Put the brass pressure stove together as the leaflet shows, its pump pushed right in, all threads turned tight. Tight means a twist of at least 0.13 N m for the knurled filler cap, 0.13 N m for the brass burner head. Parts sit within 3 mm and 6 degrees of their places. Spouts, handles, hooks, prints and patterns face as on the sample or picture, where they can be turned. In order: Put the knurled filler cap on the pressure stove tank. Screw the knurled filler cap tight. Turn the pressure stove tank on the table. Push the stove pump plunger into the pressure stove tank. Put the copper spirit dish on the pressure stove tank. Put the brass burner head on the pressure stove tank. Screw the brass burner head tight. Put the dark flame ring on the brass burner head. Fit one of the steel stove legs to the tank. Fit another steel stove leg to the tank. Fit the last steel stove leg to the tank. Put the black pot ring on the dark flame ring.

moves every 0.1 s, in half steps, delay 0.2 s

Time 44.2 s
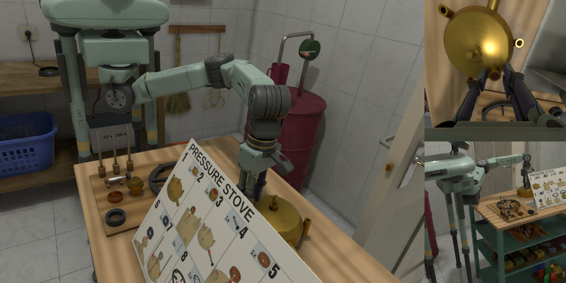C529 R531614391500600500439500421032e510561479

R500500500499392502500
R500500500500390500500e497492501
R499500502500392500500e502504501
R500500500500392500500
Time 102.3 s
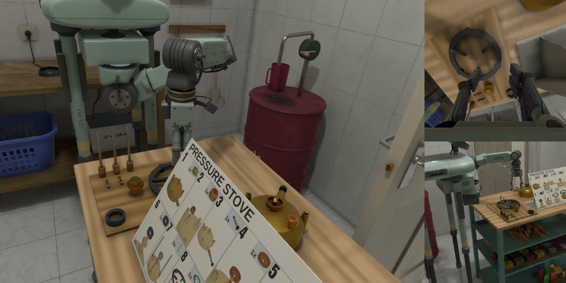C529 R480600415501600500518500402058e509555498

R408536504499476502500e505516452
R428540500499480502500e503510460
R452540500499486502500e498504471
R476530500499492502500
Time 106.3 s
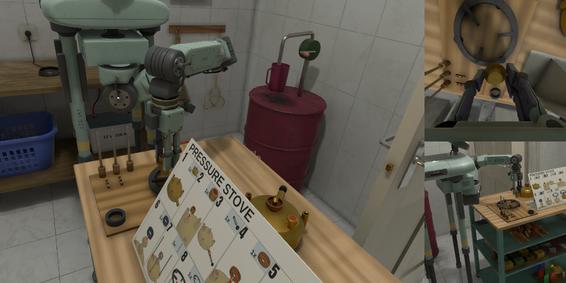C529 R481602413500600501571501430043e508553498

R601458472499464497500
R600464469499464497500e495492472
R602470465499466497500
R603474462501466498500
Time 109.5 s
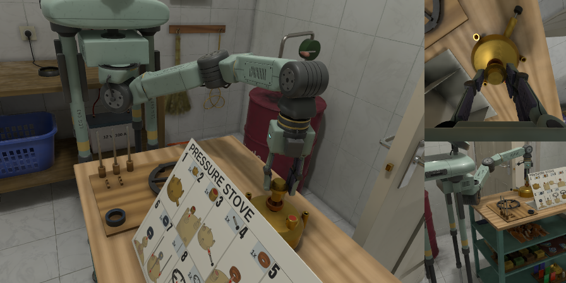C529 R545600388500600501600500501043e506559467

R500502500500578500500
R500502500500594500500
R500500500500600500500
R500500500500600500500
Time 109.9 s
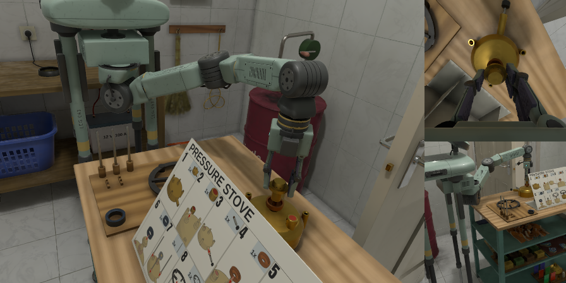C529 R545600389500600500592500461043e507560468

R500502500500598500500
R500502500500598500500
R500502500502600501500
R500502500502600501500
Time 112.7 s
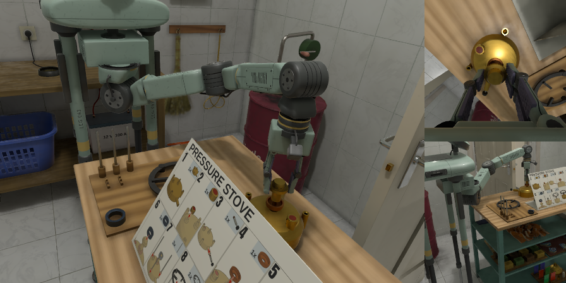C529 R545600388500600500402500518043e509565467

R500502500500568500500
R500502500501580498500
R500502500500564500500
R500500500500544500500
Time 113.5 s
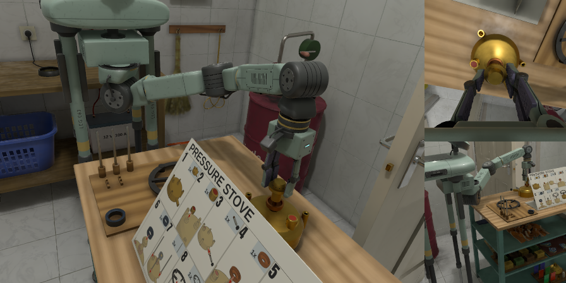C529 R545600388500600500439500579043e509566467

R500502500500546500500
R500502500500570500500
R500500500500590500500
R500502500500596500500
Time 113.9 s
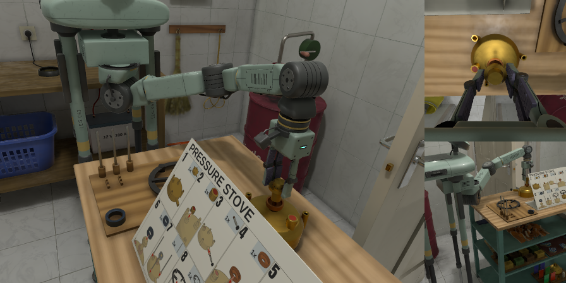C529 R545600388500600500467500594043e509567467

R500502500500592500500
R500502500500568500500
R500500500500544500500
R500502500500530500500
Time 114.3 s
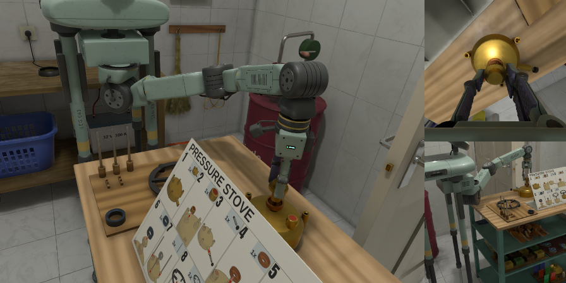C529 R545600388500600500531500595043e509567466

R500502500500528500500
R500502500500528500500
R500502500500534500500
R500502500500554500500
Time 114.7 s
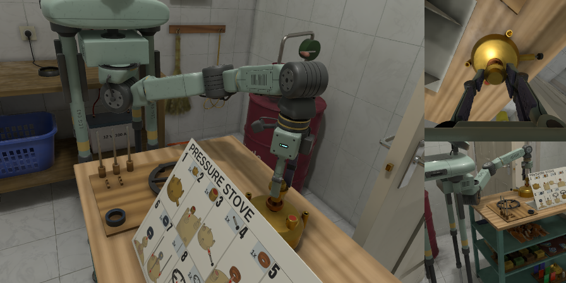C529 R545600388500600500553500585043e509568466

R500502500500566500500
R500502500500546500500
hold
R500502500500502500500
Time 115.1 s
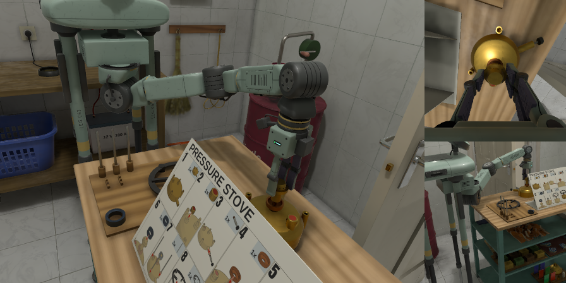C529 R545600388500600500581500559043e509568466

hold
R500502500500500500510
hold
hold
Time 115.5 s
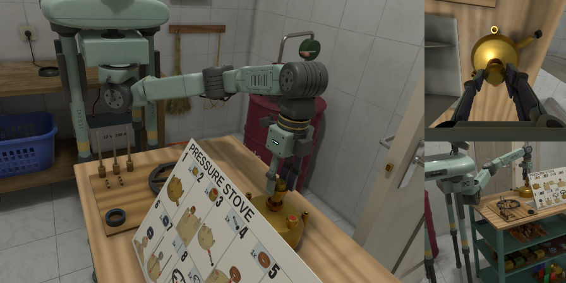C529 R545601388500600500582500557043e509568466

hold
R500498500500492500500
R500500500500462500500
R500500500500428500500
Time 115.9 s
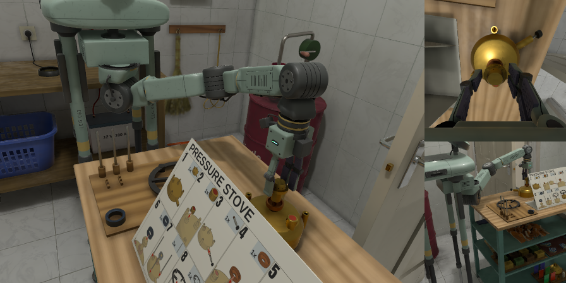C529 R545601389500600500582500557053e509568466

R500500500500406500500
R500500500500396500500
R500500500500392500500
R500500500500390500500
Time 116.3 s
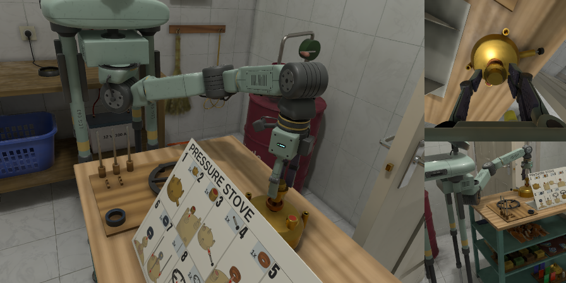C529 R545601388500600500542500591053e509567467

R500500500500392500500
R500500500500390500500
R500500500500392500500
R500500500500394500500
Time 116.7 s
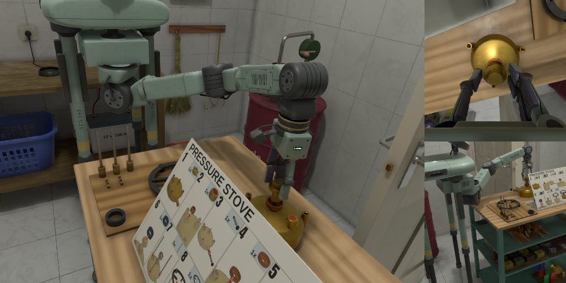C529 R545601389500600500464500593053e509566467

R500500500501392498500
R500500500501390498500
R500500500498390499500
R500500500498392499500
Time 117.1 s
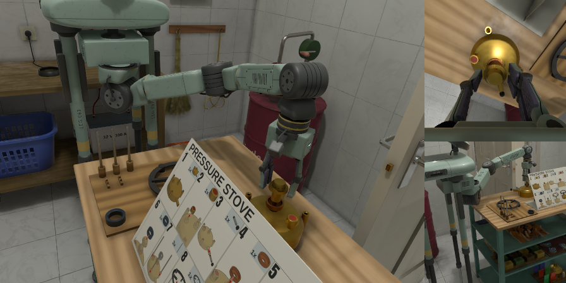C529 R545601389500600501408500540053e508565467

R500500500500394500500
R499500497500392500500
R500500500500392500500
R500500500500392500500
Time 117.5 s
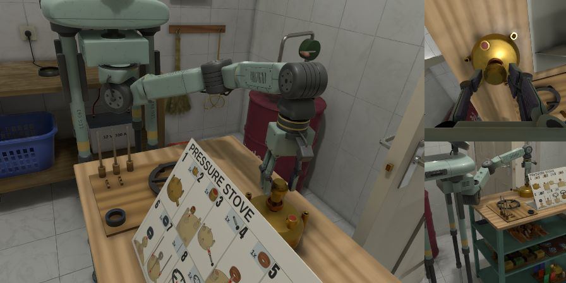C529 R545601388500600500407500463053e508564467

R500500500500392500500
R500500500500392500500
R500500500498394499500
R500498500498394499500
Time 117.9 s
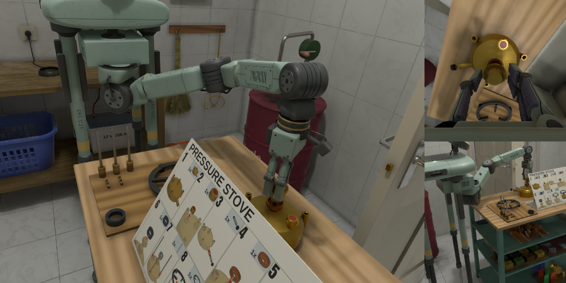C529 R545601388500600501461501408053e507562467

R500500500500392500500
R500500500500390500500
R500500500500394500500
R500500500500394500500
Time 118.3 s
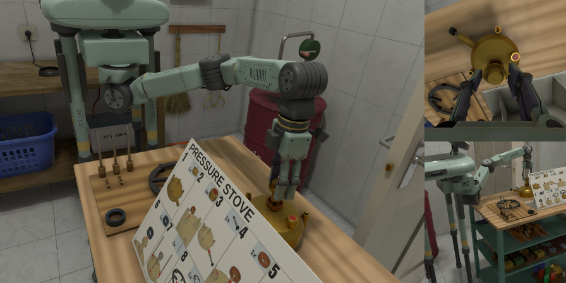C529 R545601388500600500538500408053e507560468

R500500500500392500500
R500500500500394500500e500498500
R500500500500400500500
R500500500500418500500
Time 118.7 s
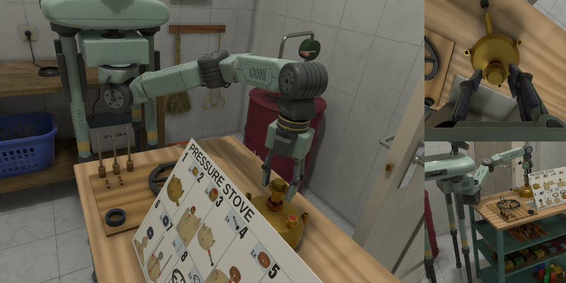C529 R545601388500600500592500461053e506559468

R500500500500450500500
hold
hold
R500500500500500500460
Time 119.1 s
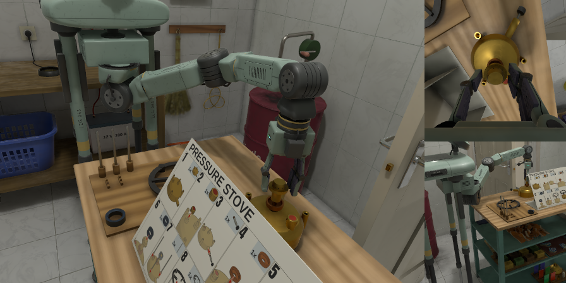C529 R545601388500600500600500509053e506558468

R500500500500500500460
R500500500500500500460
R500500500500500500460
R500500500500500500490
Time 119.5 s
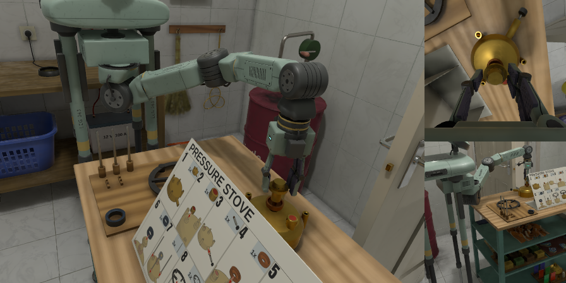C529 R545601388500600500600500509044e506558468

R500500500500502500490
R500500500500502500490
R500500500500522500500
R500500500500556500500
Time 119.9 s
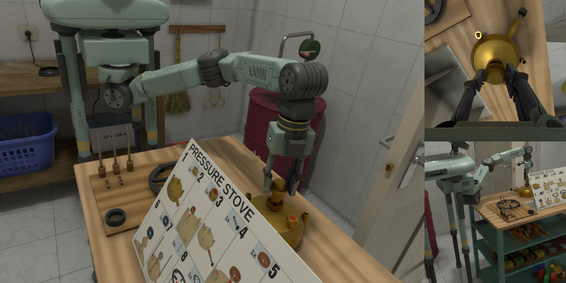C529 R545601388500600500600500509043e506558468

R500500500500584500500
R499500502500598500500
R500500500500606500500
R500500500500606500500
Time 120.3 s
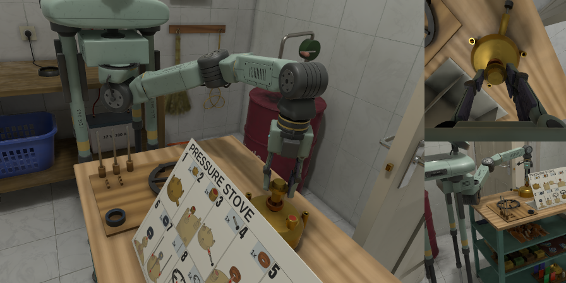C529 R545601388500600500594500465042e507559468

R500500500500590500500
R500500500500562500500
R500500500500542500500
R500500500500536500500
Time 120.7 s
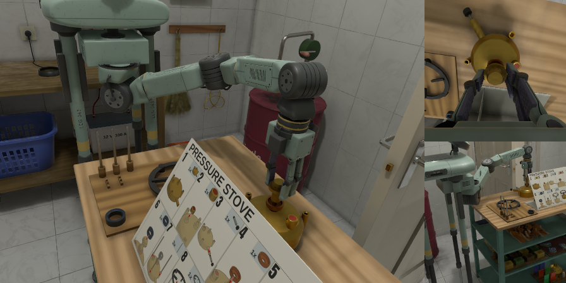C529 R545601388500600500550500413042e507561468

R500500500500536500500
R500500500500536500500
R500500500502554501500
R500500500502582501500
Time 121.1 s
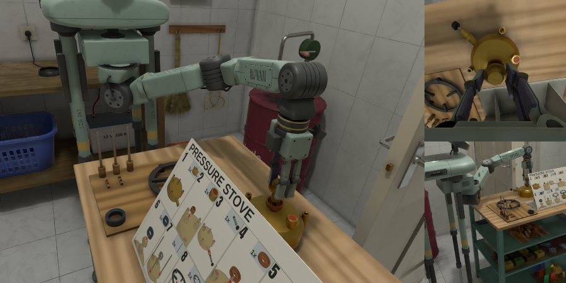C529 R545601388500600500524500403042e508562468

R500500500500602500500
R500500500502608501500
R500500500502608501500
R500500500500608500500
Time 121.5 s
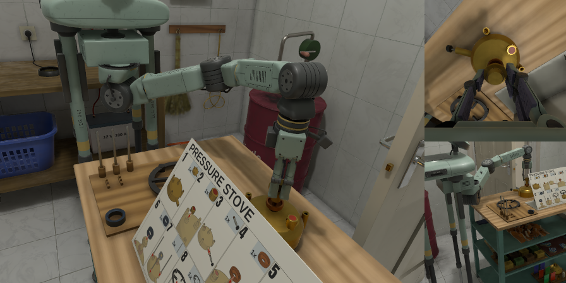C529 R545601389500600500464500407042e508563468

R500500500500608500500
R500500500500610500500
R500500500500610500500
R500500500500610500500
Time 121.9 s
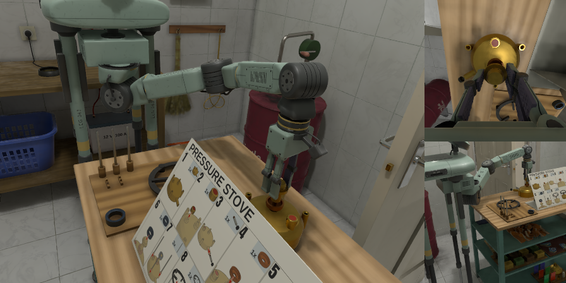C529 R545601389500600500409500459042e509564468

R500500500500610500500
R500500500500610500500
R500500500500608500500
R500500500500608500500
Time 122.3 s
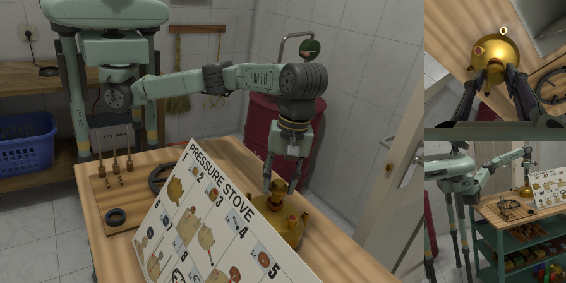C529 R545601389500600500407500537042e509566467

R498500499500606500500
R498500499500608500500
R500500500500608500500
R500500500500610500500
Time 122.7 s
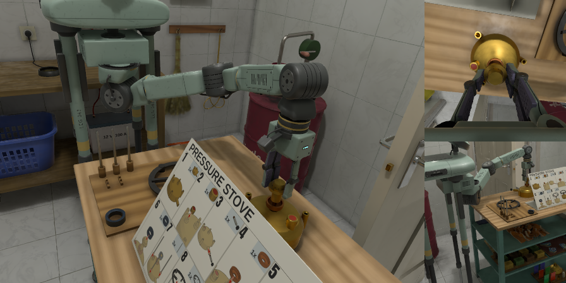C529 R545601389500600500460500592042e509567467

R500500500500608500500
R500500500500608500500
R499500502500602500500
R499500502500594500500
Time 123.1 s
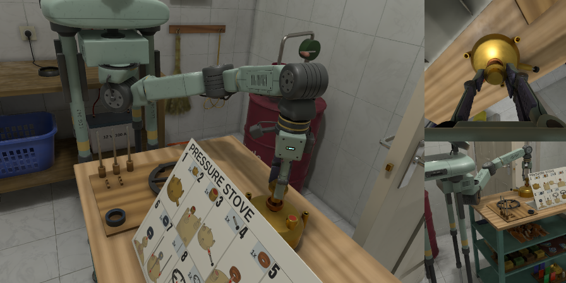C529 R545601388500600500537500593042e509568467

R499500502500568500500
R500500500500530500500
hold
hold
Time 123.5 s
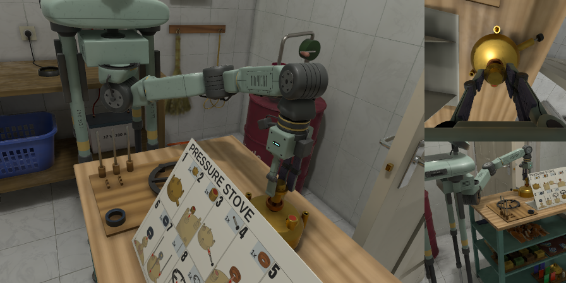C529 R545601388500600500582500557042e509568467

R499500502500500500510
hold
hold
hold
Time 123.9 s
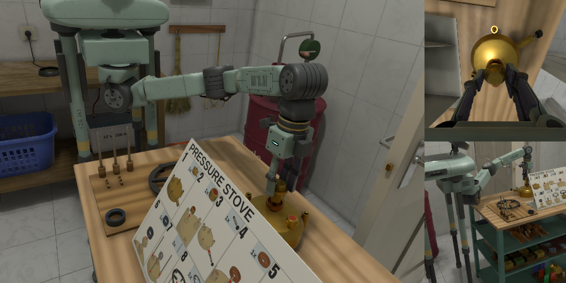C529 R545601389500600500583500556044e510568467

R501500498500492500500
R501500498500460500500
R500500500500428500500
R500500500500408500500
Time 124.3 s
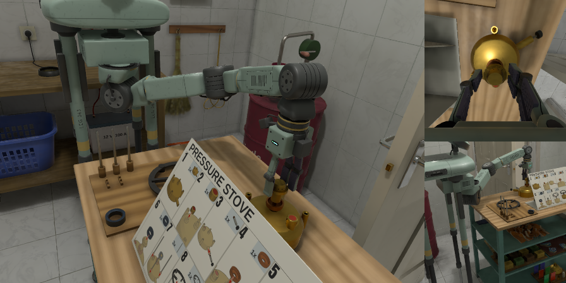C529 R545601388500600500579500561053e509568467

R500500500500396500500
R500500500500394500500
R500500500500392500500
R500500500500392500500
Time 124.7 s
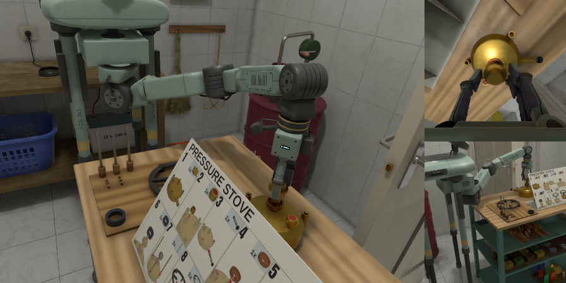C529 R545601388500600500523500597053e509567467

R500500500500392500500
R500500500500392500500
R500500500500392500500
R500500500500394500500
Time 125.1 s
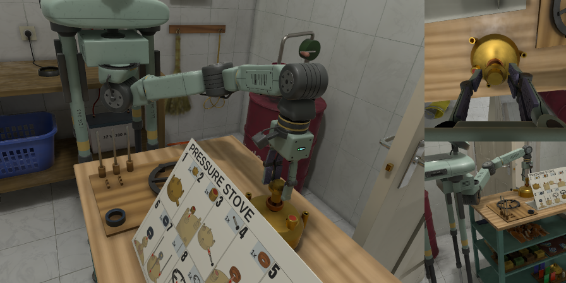C529 R545601388500600500446500584053e509566467

R500500500501394498500
R500500500501390498500
R500500500498392499500
R500500500498392499500e501502503
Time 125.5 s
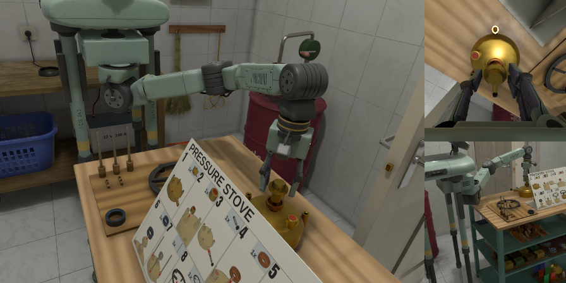C529 R545601389500600501402500522053e508565467

R500500500500392500500
R500500500500390500500
R500498500500392500500
R499500502500392500500
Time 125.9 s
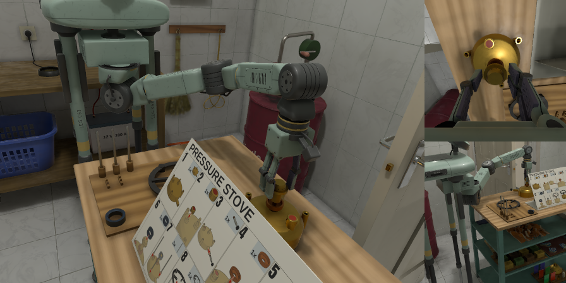C529 R545601388500600500416500446053e508564467

R500500500500394500500
R500500500500392500500
R500500500500392500500
R500500500498394499500
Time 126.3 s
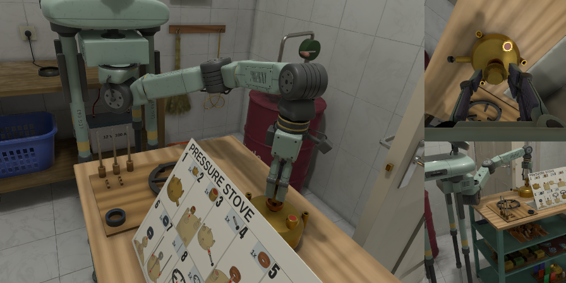C529 R545601389500600500480500402053e508563467

R500500500499390497500
R500500500500390500500
R500500500500392500500
R500500500500392500500
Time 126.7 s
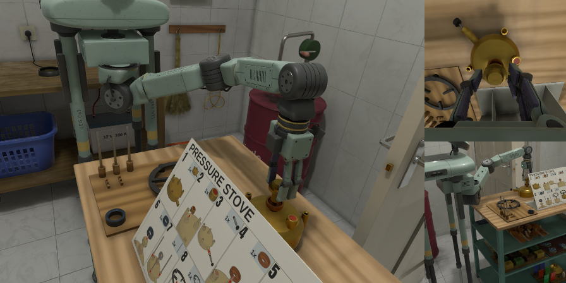C529 R545601389501600500555500416053e507561468

R500500500500396500500
R500500500500402500500
R500500500500418500500
R500500500500452500500
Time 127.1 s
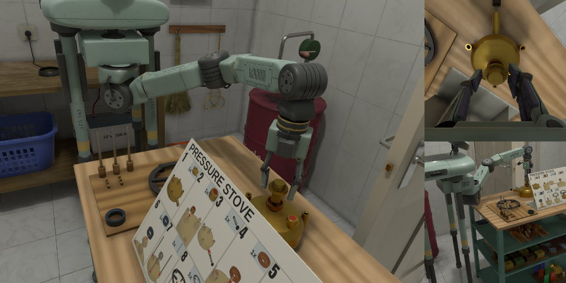C529 R545601389500600501598500479053e506559468

hold
hold
R500500500500500500460
R500500500500500500460
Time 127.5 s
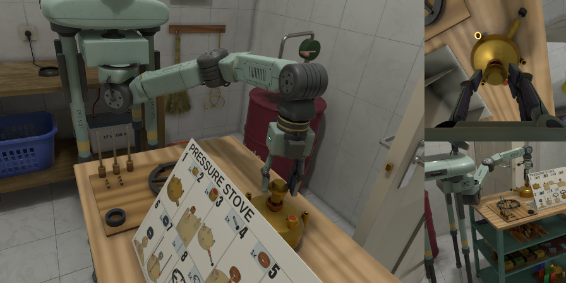C529 R545601389500600501600500509053e506558468

R500500500500500500460
R500500500500500500460
R500500500500500500490
R500500500500500500490
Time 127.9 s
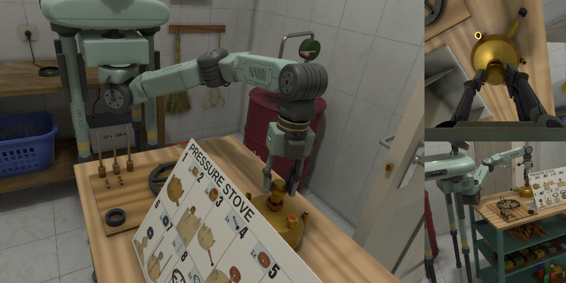C529 R545601389500600501600500509043e506558468

R500500500500500500490
R500500500500522500500
R500500500500556500500
R500500500500586500500
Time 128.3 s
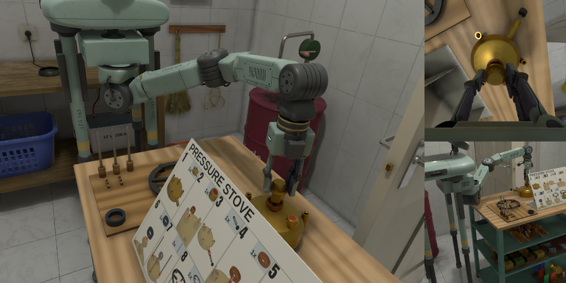C529 R545601389500600501600500508042e506558468

R500500500500602500500
R500500500499588502500
R500500500500562500500
R500500500500542500500
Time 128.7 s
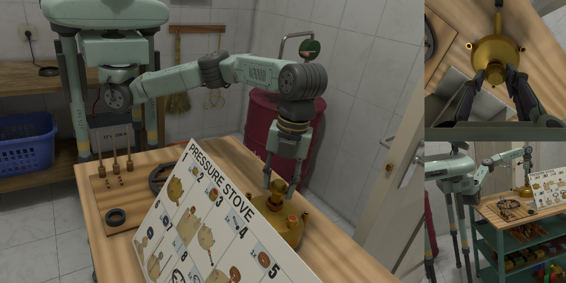C529 R545601389501600500586500448042e507560468

R500500500500536500500
R498500499500536500500
R500500500500536500500
R500500500500554500500
